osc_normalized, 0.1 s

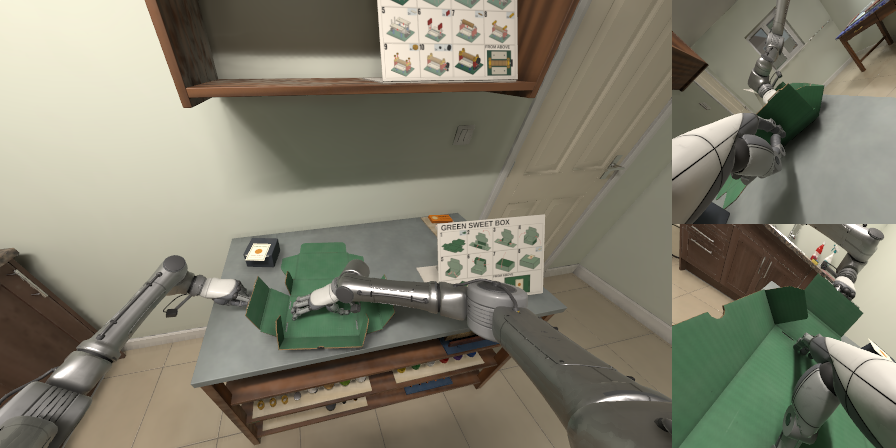R 578 36 -6, 2 0 -100, 0 100 0, 104, tips 6 -40 114, 24 142 112, 6 143 112, -12 144 108. L 601 299 43, 13 -35 -93, -1 93 -36, 0, tips 27 -85 102, 31 -117 132, 6 -43 73, -11 -41 64. Base. Camera 137 -1 717, 81 -2 -59, -3 -100 0

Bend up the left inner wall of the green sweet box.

[0.000, 0.000, 0.000, 0.000, 0.000, 0.000, -1.00, 0.000, 0.000, 0.000, 0.000, 0.000, 0.000, 0.000, 0.000, 0.000, 0.000, 0.000, 0.000, 0.004, -0.004, 0.008, 0.000, 0.000, 0.000, 1.00, 0.000, 0.000, 0.000, 0.000, 0.000, 0.000, 0.000, 0.000, 0.000, 0.000, 0.000, 0.000, 0.000, 0.000, 0.000]
